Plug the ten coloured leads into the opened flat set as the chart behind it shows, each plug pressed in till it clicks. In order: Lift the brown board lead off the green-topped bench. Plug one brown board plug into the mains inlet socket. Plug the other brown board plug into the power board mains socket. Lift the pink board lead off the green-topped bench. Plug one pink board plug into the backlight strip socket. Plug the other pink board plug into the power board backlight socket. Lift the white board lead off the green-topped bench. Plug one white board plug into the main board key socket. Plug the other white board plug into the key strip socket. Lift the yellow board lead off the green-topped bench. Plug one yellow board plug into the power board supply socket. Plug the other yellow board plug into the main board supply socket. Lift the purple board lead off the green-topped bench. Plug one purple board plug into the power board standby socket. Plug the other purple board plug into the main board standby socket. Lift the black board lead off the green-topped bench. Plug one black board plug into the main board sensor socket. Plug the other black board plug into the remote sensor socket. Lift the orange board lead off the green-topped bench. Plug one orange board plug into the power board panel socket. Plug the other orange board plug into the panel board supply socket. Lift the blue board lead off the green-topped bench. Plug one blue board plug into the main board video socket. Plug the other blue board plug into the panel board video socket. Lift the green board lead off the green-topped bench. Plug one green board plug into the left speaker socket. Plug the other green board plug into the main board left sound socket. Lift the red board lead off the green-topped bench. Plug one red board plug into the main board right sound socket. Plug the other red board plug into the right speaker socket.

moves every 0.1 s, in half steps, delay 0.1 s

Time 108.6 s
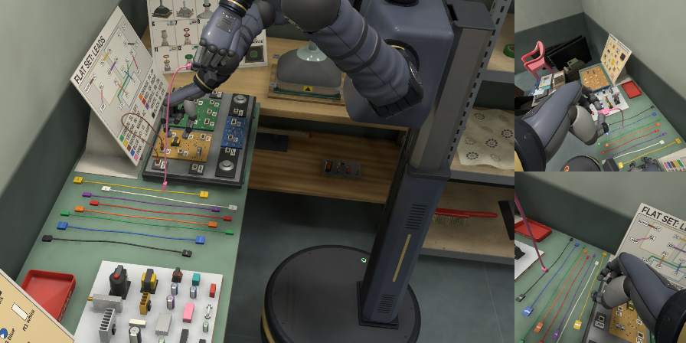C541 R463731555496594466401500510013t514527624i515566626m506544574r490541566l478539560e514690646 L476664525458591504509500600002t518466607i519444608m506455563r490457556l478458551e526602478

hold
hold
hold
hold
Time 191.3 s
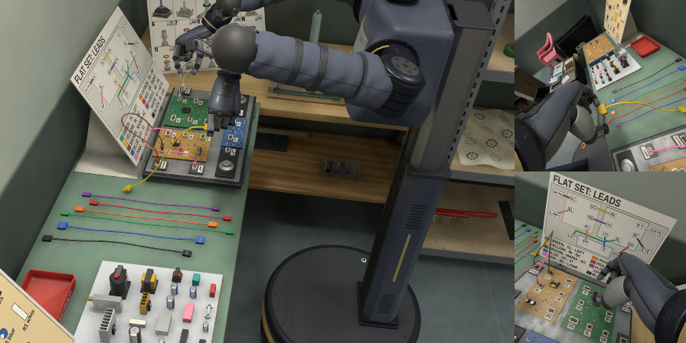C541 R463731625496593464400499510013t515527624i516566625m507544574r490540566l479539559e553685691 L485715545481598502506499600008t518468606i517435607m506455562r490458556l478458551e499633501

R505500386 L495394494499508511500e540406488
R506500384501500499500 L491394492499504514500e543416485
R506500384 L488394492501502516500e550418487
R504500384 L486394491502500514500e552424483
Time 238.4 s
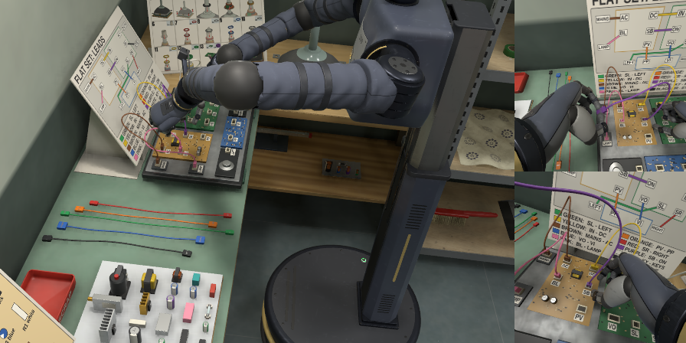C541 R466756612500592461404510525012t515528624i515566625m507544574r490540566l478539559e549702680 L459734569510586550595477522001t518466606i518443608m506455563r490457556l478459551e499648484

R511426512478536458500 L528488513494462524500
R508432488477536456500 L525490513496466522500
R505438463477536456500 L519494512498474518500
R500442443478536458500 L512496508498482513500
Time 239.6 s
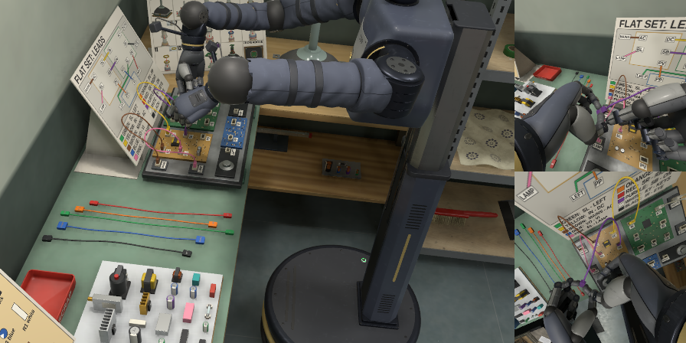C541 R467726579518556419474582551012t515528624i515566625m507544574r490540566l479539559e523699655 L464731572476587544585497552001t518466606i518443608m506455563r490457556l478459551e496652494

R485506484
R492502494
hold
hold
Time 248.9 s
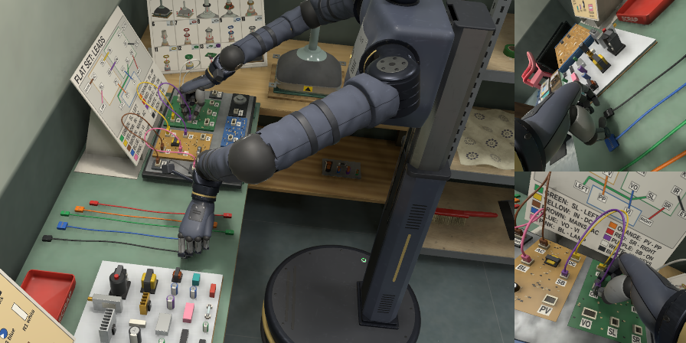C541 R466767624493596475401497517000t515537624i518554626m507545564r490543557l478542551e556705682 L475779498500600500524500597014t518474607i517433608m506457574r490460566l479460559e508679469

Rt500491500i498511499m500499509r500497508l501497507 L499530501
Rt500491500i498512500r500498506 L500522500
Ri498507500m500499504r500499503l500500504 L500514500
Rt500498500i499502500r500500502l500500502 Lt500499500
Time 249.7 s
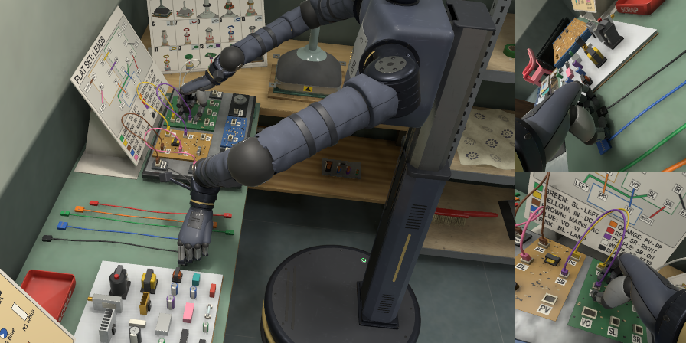C541 R466768624493597475401497516012t515528624i515566625m507543574r490540566l478539560e556705681 L475784498500600500523500597013t518473606i517433608m506457574r490460566l479460559e507682471

hold
hold
R501490504t500499500 Lt500495500i501505500
R501478510
R502464517 Li500505500
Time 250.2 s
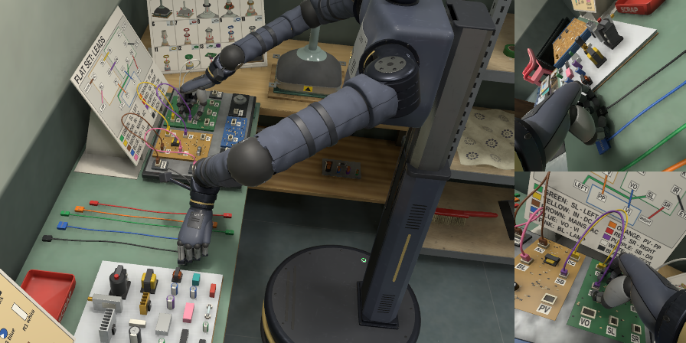C541 R466766626493597475401497517012t515528624i515566625m507543574r490540566l478539560e556704683 L475784498500600500523500597009t518470606i518436608m506457574r490460566l479460559e507682471

R503452519 Li500505500
R506442522 L503502500i500505500
R509436522 Li501505500
R509434522 Lt500501499i500501499
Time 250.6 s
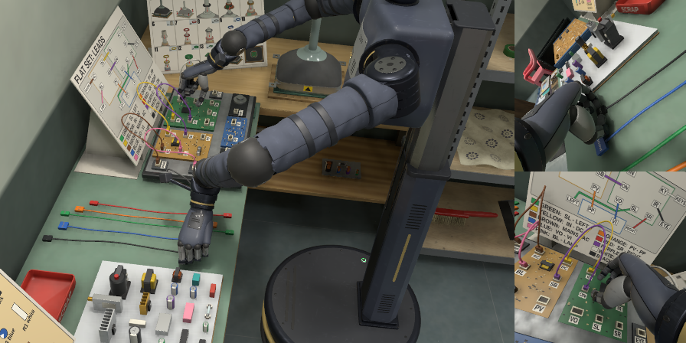C541 R467754630493597475401497517012t515527624i515566625m507543574r490540566l478539560e558698688 L475784498500600500523500597005t517469606i518441608m506457574r490460566l479460559e507682471

R507432520 Lt500497498i500502498m500500498r500500498l500500498
R508436517 Lt501495498i501504497m500500497r500500497
R506440513e503462519 Lm500500497r500500497l501500497
R505446503 Lt500495499i501506498m500500497r500500497
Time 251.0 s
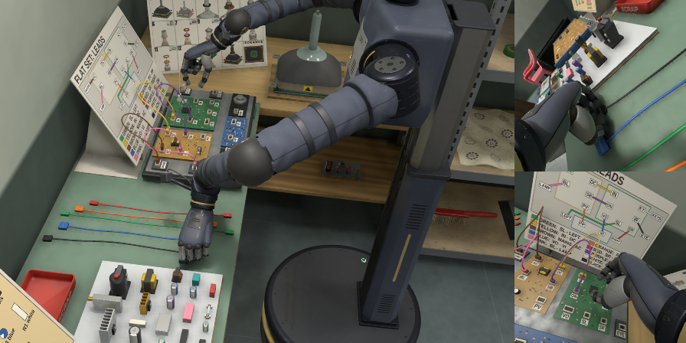C541 R469740634493597475401497517012t515527624i515566625m507543574r490540566l478539560e560690692 L475784498500600500523500597004t518467606i518440607m506457571r490460563l479460557e507682471

R502454490 Lt500495498m500500497r500500497l501500498
R501466475499498499500 Lm500500497r500500497l500500498
R498476462 L500498500m500500497r500500497l500500498
R497486449497498500500 L500492500
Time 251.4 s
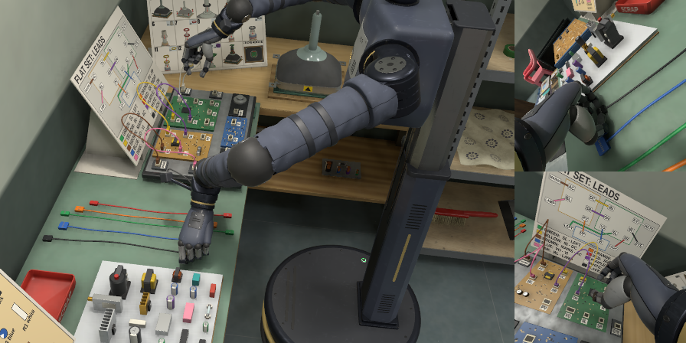C541 R469732629493596474401497516012t515527624i515566625m507543574r490540566l478539560e557688692 L475784498500600500523500597003t518467606i518440608m507457568r490460560l479460554e507682471

R496492439 L499486499i501507497m500500497r500499497l500499498
R495496435 L499480499
R495498432499498499500 L500474500
R495500429497498500500 L500464500m500499498r500499499l500499499
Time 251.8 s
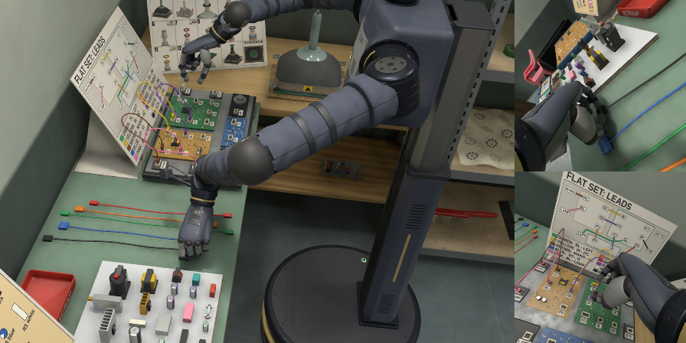C541 R468731615494596473401498515012t515527624i515566625m507543574r490540566l478539560e549694685 L475780498500600500523500597003t518467606i518440608m507457565r490459557l479459552e507680469

R495502429497498500500 L500450500501498501500
R495502429497498500500e458518459 L503428500501496504500
R494500430497498500500 L506408497501496507500m500499499r499499499
R494498430 L507396499501494507500
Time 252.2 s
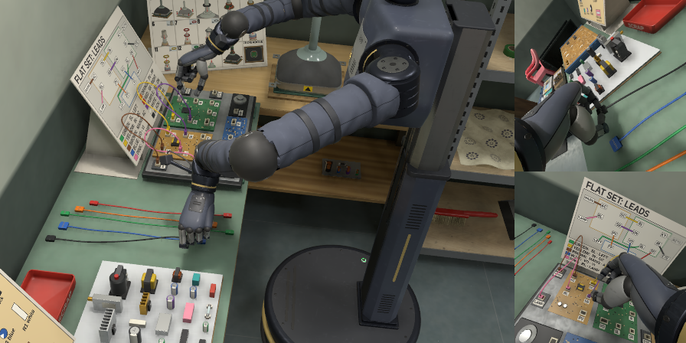C541 R467731600495595471401499513012t515527624i515566625m507543574r490540566l478539560e540698676 L475765498497600501521500598004t518467606i518440608m507455563r490458556l478458551e509671463

R495500429497498500500 L506390500501492510500
R495500429 L506388500501492510500
R495500432e480510472 L506388500501494510500e520442471
R495500429497498500500e466508447 L507388499501494510500e521444476
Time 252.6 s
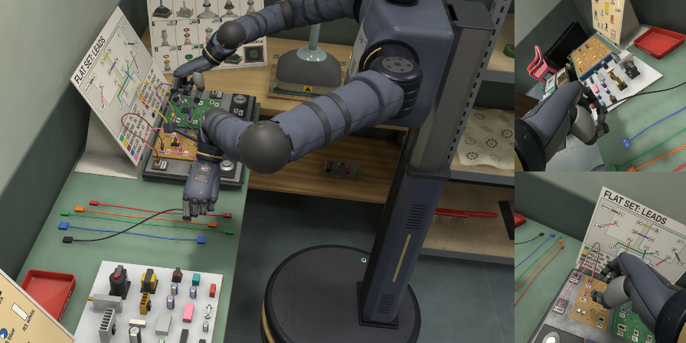C541 R466731584495595469401499512012t515527624i515566625m507543574r490540566l478539560e533701666 L476740498489599501516501599004t518467606i518440608m507455563r490458556l478458551e513659456

R494500427 L506388500502494509500e521446478
R495502429499498499500 L505390503502494509500
R494498430 L504390507501494510500e516444491
R495500432497498500500 L505396517501494510500e509424508
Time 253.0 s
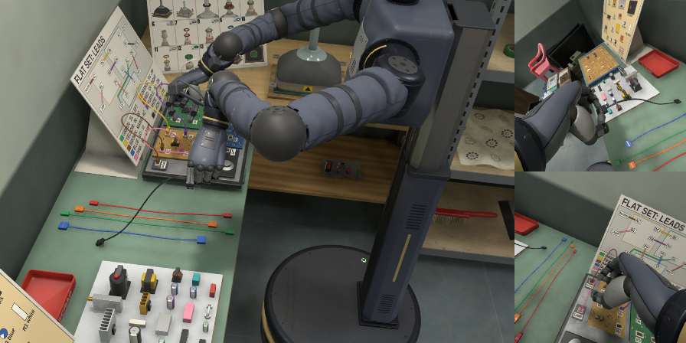C541 R464731569496595468401500511012t515527624i515566625m507543574r490540566l478539560e526704653 L478716498481598502512500599004t518467606i518440608m507455563r490458556l478458551e518648452

R497498433 L501396531502496511500e506404524
R497500446 L499400544501498513500e502404538
R498500462497500500500 L499402552501498513500e502408547
R497500479 L498404558501500513500e506408554
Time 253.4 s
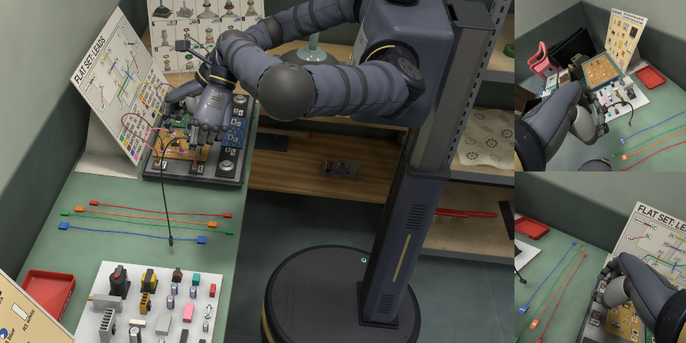C541 R464731556497594466401500510012t515527624i515566625m507543574r490540566l478539560e522705643 L477694507472596503510500600004t518467606i518440608m507455563r490458556l478458551e519627460

R499500490 L498404561501500513500e511414554
R502500496 L500406559501500513500e518420556
L500410557502500514500e524426554
L499426547502500511500e523440547
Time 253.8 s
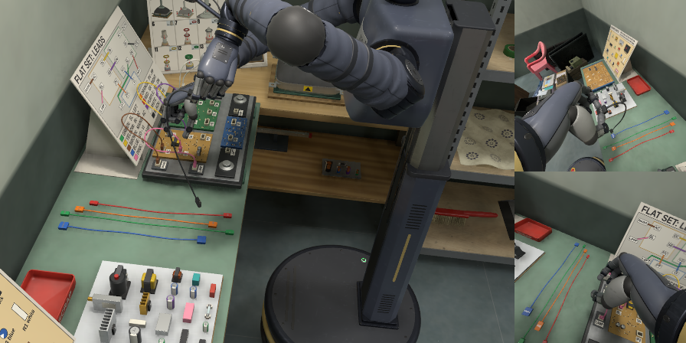C541 R463731555497594466401500510012t515527624i515566625m507543574r490540566l478539560e521705642 L477673520462592504510500600004t518467606i518440608m507455563r490458556l478458551e522609472

L498444534501500507500e523450538
L497466521501500504500e520468525
L499480511
hold
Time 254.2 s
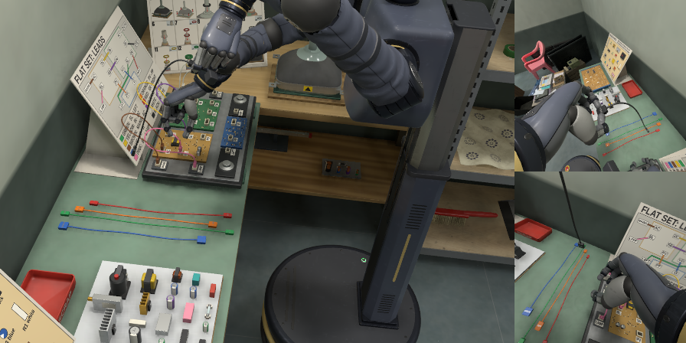C541 R464731555497594466401500510012t515527624i515566625m507543574r490540566l478539560e521705642 L476665525459591504509500600004t518467606i518440608m507455563r490458556l478458551e526602478

hold
L500500500
L500500500500500503500
hold
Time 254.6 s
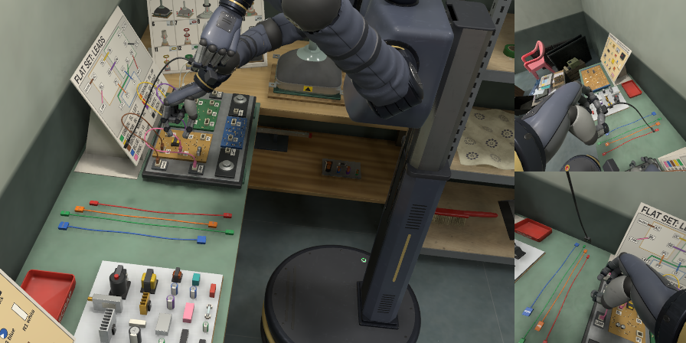C541 R463731555497594466401500510012t515527624i515566625m507543574r490540566l478539560e521705642 L476664525458591504510500600004t518467606i518440608m507455563r490458556l478458551e526602478

L500500500500500500500
hold
hold
hold
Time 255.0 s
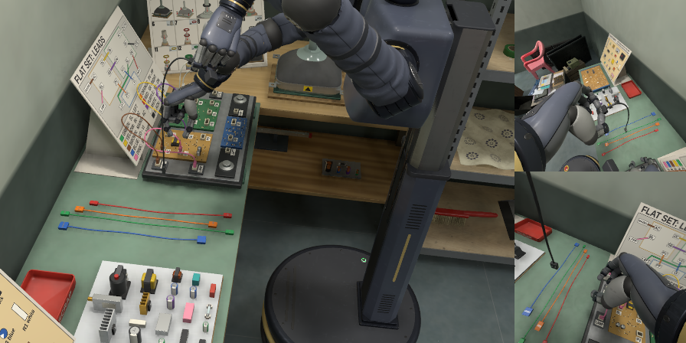C541 R463731555497594466401500510012t515527624i515566625m507543574r490540566l478539560e521705642 L476664525458591504510500600004t518467606i518440608m507455563r490458556l478458551e526602478

hold
Lt499496498i501507496r500499500
hold
hold
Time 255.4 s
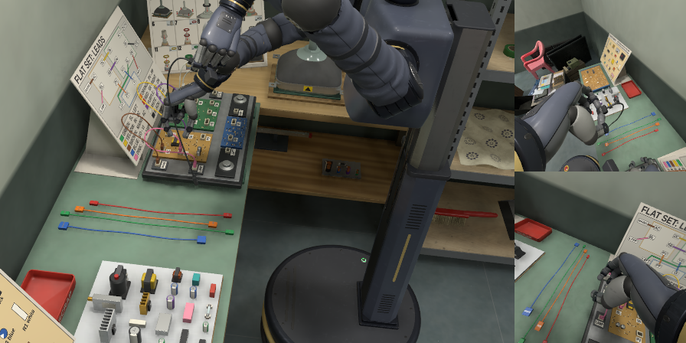C541 R463731555497594466401500510012t515527624i515566625m507543574r490540566l478539560e521705642 L476664525458591504510500600004t518467606i518440608m507455563r490457556l478458551e526602478

hold
hold
hold
hold
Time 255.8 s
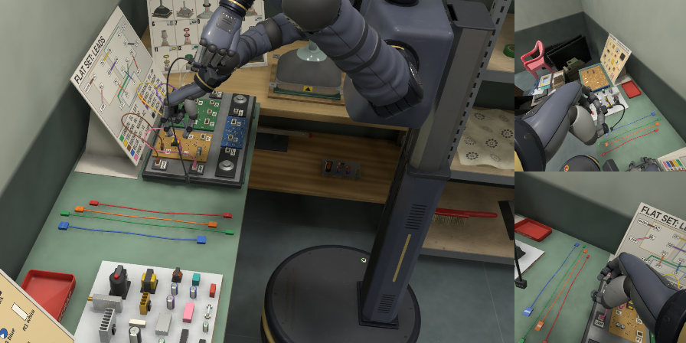C541 R463731555497594466401500510012t515527624i515566625m507543574r490540566l478539560e521705642 L476664525458591504510500600004t518467606i518440608m507455563r490457556l478458551e526602478

hold
hold
hold
hold
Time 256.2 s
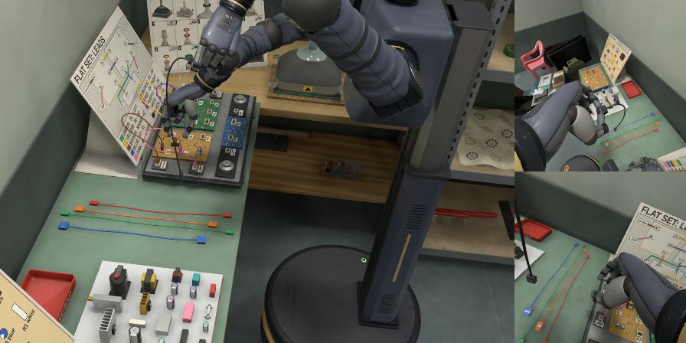C541 R463731555497594466401500510012t515527624i515566625m507543574r490540566l478539560e521705642 L476664525458591504510500600004t518467606i518440608m507455563r490457556l478458551e526602478

hold
hold
hold
hold
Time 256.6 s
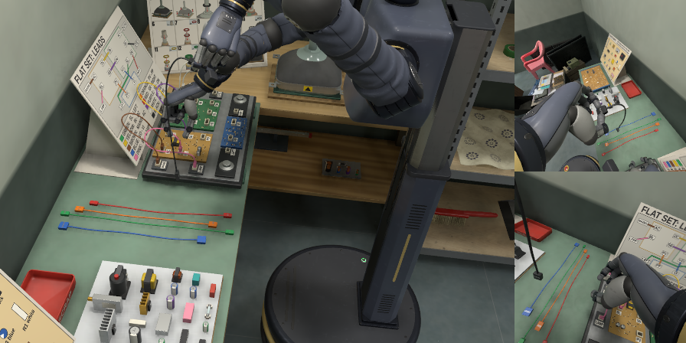C541 R463731555497594466401500510012t515527624i515566625m507543574r490540566l478539560e521705642 L476664525458591504510500600004t518467606i518440608m507455563r490457556l478458551e526602478

hold
hold
hold
hold
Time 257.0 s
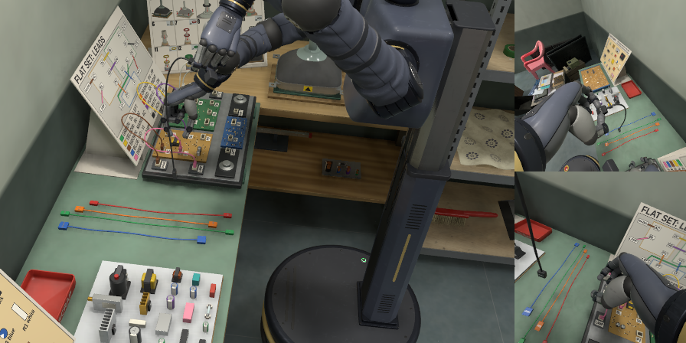C541 R463731555497594466401500510012t515527624i515566625m507543574r490540566l478539560e521705642 L476664525458591504510500600004t518467606i518440608m507455563r490457556l478458551e526602478

hold
hold
hold
hold
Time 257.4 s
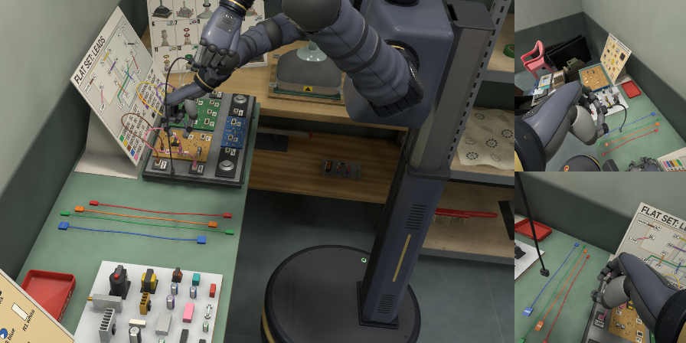C541 R463731555497594466401500510012t515527624i515566625m507543574r490540566l478539560e521705642 L476664525458591504510500600004t518467606i518440608m507455563r490457556l478458551e526602478

hold
hold
hold
hold
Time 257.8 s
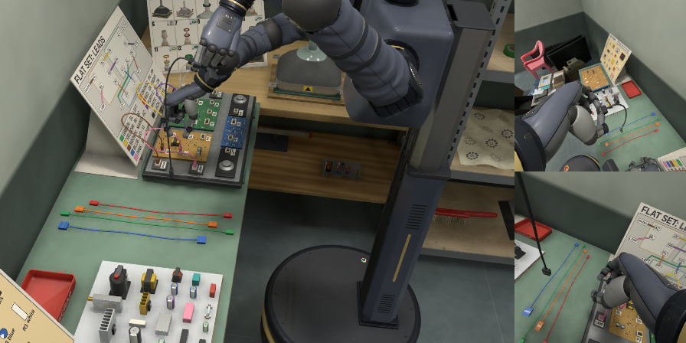C541 R463731555497594466401500510012t515527624i515566625m507543574r490540566l478539560e521705642 L476664525458591504510500600004t518467606i518440608m507455563r490457556l478458551e526602478

hold
hold
hold
hold
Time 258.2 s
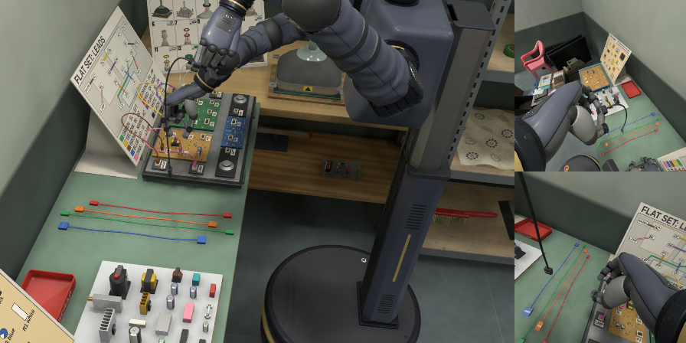C541 R463731555497594466401500510012t515527624i515566625m507543574r490540566l478539560e521705642 L476664525458591504510500600004t518467606i518440608m507455563r490457556l478458551e526602478

hold
hold
hold
hold
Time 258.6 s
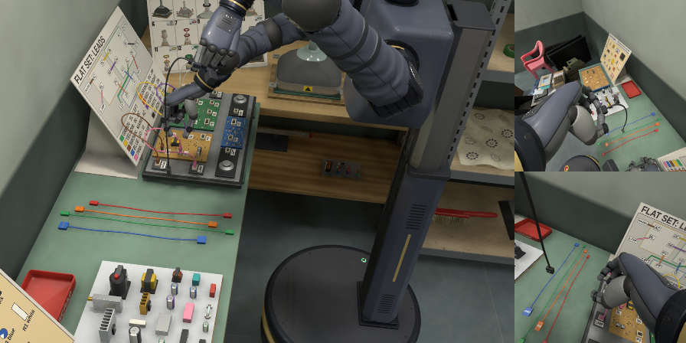C541 R463731555497594466401500510012t515527624i515566625m507543574r490540566l478539560e521705642 L476664525458591504510500600004t518467606i518440608m507455563r490457556l478458551e526602478

hold
hold
hold
hold
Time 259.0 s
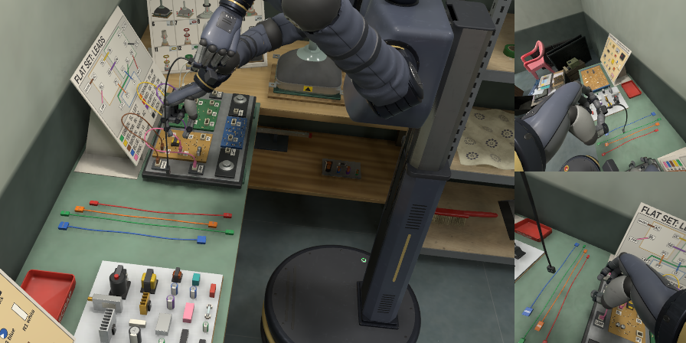C541 R463731555497594466401500510012t515527624i515566625m507543574r490540566l478539560e521705642 L476664525458591504510500600004t518467606i518440608m507455563r490457556l478458551e526602478

hold
hold
hold
hold
R499500499
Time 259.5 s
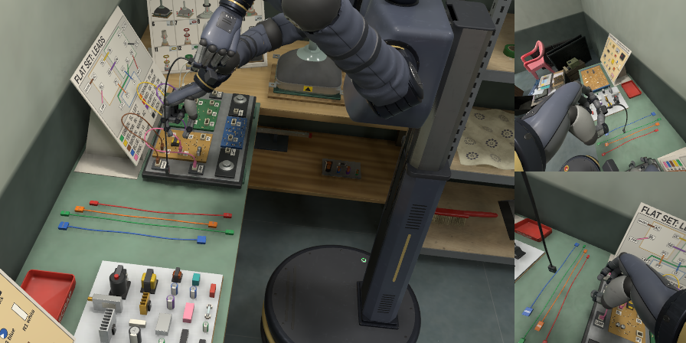C541 R463731555497594466401500510012t515527624i515566625m507543574r490540566l478539560e521705642 L476664525458591504510500600004t518467606i518440608m507455563r490457556l478458551e526602478

R498502486
R496506469501498499500
R493510447
R488514430502498496500
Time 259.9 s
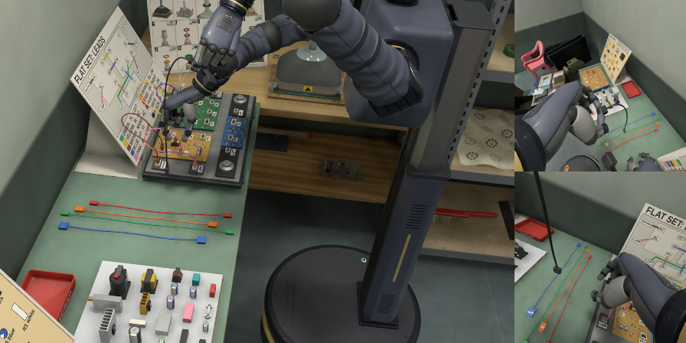C541 R462732548498594466400501509012t515527624i515566625m507543574r490540566l478539560e520705635 L476664526458591504510500600004t518467606i518440608m507455563r490457556l478458551e526602478

R488514417502498496500e483488421
R488512412e483482418
R493506426500498500500e484478434
R497502449e484474458
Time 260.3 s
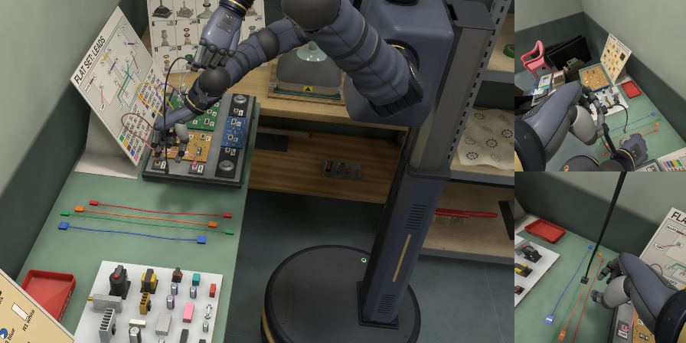C541 R460735531501595467400503507012t515527624i515566625m507543574r490540566l478539560e516702619 L476664525458591504509500600004t518467606i518440608m507455563r490457556l478458551e526602478

R497498473e485474481
R499500490e491482492
R500500497e496492498
hold
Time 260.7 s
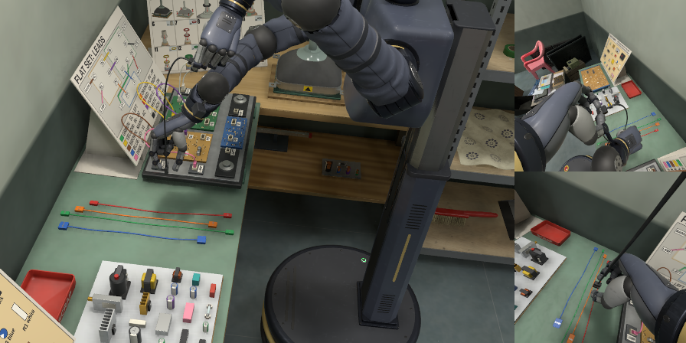C541 R460735527501594467400503507012t515527624i515566625m507543574r490540566l478539560e514698616 L476664526458591504510500600004t518467606i518440608m507455563r490457556l478458551e526602478

hold
hold
R497500503500498500500t500504500i500497500e497494505
R496500504499496501500e492488509
Rt500504500i500497500
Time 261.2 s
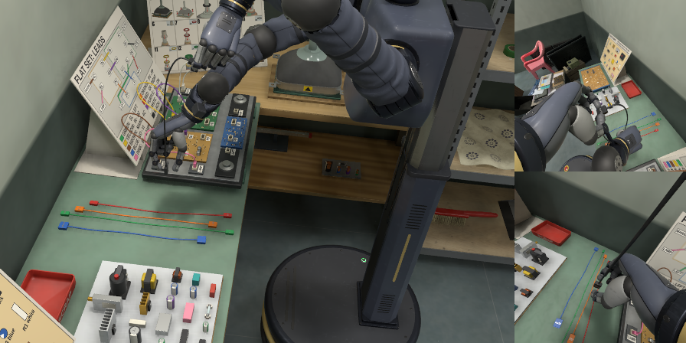C541 R459735527501594467400503506010t515529624i515565625m507543574r490540566l478539560e513696618 L476664525458591504510500600004t518467606i518440608m507455563r490457556l478458551e526602478

R499498501500498500500t500503500i500497500
Rt500503500i500497500
Rt500503500i500497500
Rt500503500i500497500
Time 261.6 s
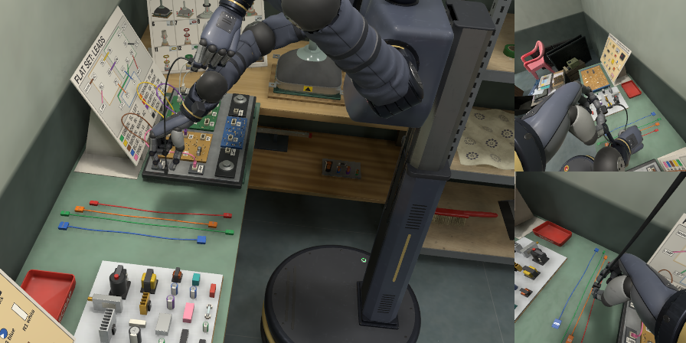C541 R459735527501594467400503505004t515533624i515561625m507543574r490540566l478539560e513696618 L476664525458591504510500600004t518467606i518440608m507455563r490457556l478458551e526602478

Rt500503500i501497500
Rt500504500i501496500
hold
R504500510t500501500i500499500 L501506507500504500500t501497499
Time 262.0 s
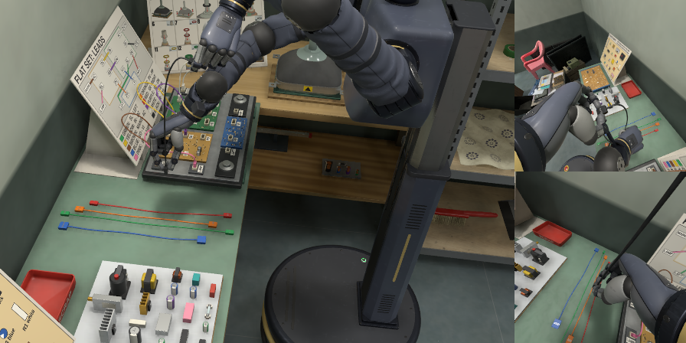C541 R459735527501594467400503505000t515537624i516558625m507543574r490540566l478539560e513696618 L476664525458591504510500600004t518467606i518440608m507455563r490457556l478458551e526602478

R507500529t500503499i500497499m499500499r500500499l500500499 L497516521501510499500
R511500554500502500500t501508497i501492497m500500497r500500497l501500497 L492530539503516497500
R517500582t501511496i501490496 L490546558504524496500
R520500603499502501500m500500497r500500497l501501497e517506600 L486558574507532496500
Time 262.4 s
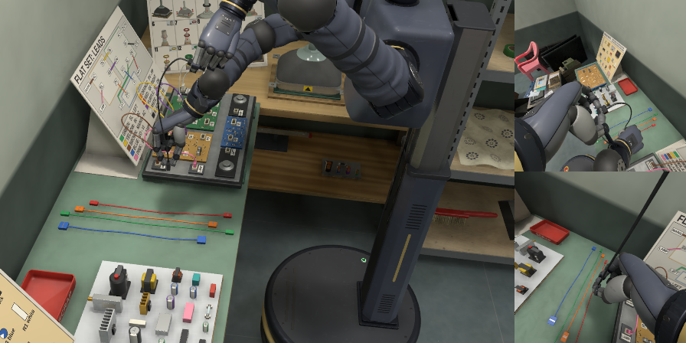C541 R461735536500594467400502506000t515538624i516557625m506543572r490540564l479539558e514698629 L475669531460591509519498598005t519468607i518441608m507455563r490457556l478458551e522604481

R525500617500502503500i502490497m500500497r500500497l501501497e526502613 L484566584507538496500
R527498623501502501500m500500497r500500497e536500618 L484570587509540495500
R529498625m500500497r500500497l500500498e545496616 L484572590509540495500
R527500623500502500500t501510497m500500497r500500497l500500498e555490612 L482572588510540496500
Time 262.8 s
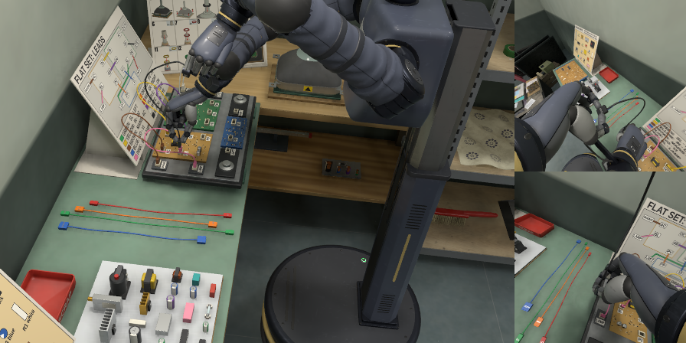C541 R466735561498594467400501508000t515538624i517556625m507543569r490540561l479540555e522698654 L472684550468592525545492589005t519468607i518441608m507455563r490457556l478458551e512612490

R526500625e563484610 L482574588510540496500
R527500626500502500500m500500497r500501498l500501498e571478606 L482574588509540495500
R527500626501502501500e578472599 L482572591509542495500
R526498625501502501500e583464592 L481572590509542495500
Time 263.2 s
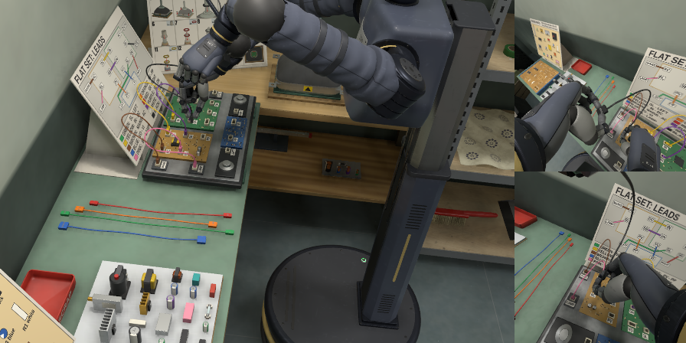C541 R472735589497594467400500510000t515538624i517556625m507544565r490541558l479540552e538694677 L469700570482591538568484571005t519468607i518441608m507455563r490457556l478458551e504622499

R526498625i501489496m500501498r499501499l500501499e589456584 L482572588510540496500t499496498
R527500623500502500500e592452576 L481574590510540496500e467584532
R524500623501504501500e594446566 L481574590509540495500e470592532
R519508620r500502499 L480574588509540495500e479582543
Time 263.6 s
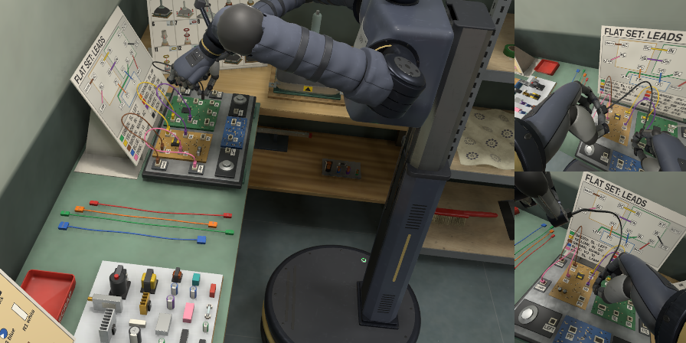C541 R478735616495595468401499511000t515538624i516556625m507545563r490541557l478542551e558683694 L466716591498588547586477546004t518468606i518441608m507455563r490457556l478458551e497639508

R508516614 L479572591510540496500
R491532604500502500500 L481564581509536498500
R468550593 L485548562507526499500
R453570574 L488532538504516499500
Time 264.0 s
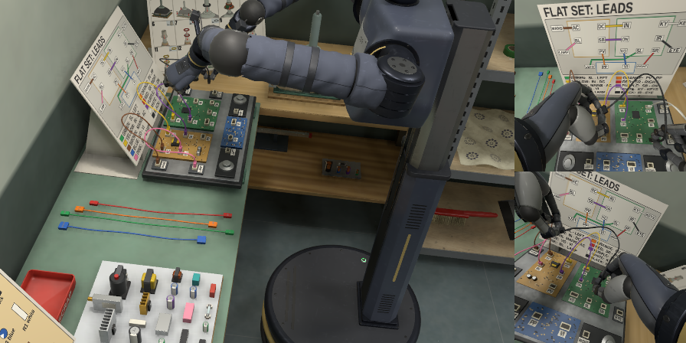C541 R478740640494595468401498513000t515538624i516556625m507545563r490543556l478542551e568678699 L462730609515585550594472519004t518468606i518441608m507455563r490457556l478458551e496653518

R450586555 L492518521504510499500
R461584535 L495508510
R481570515
R496548501
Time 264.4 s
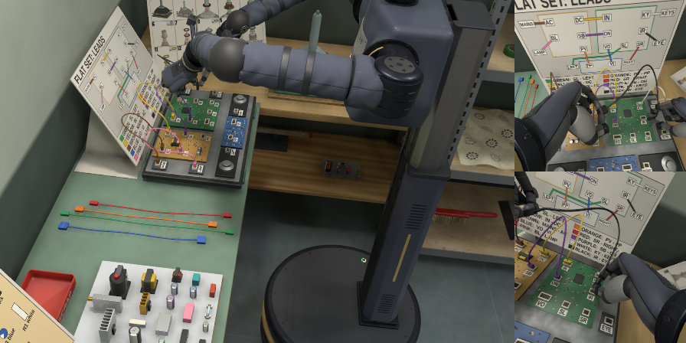C541 R468757651495595468401499513000t515538624i516556625m507545563r490543556l478542551e563684696 L461734613519584551595471513005t518468606i518441608m507455563r490457556l478458551e496656520

R501526499
R500510500
R500504500
hold
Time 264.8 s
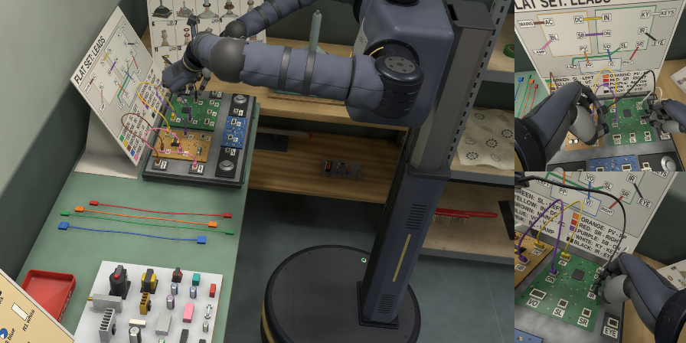C541 R469762651494595468401498513000t515538624i516556625m507545563r490543556l478542551e563686695 L461734613519584551595471513005t518468606i518441608m507455563r490457556l478458551e496656520

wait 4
L501500499
hold
hold
hold
R500504500498506507500
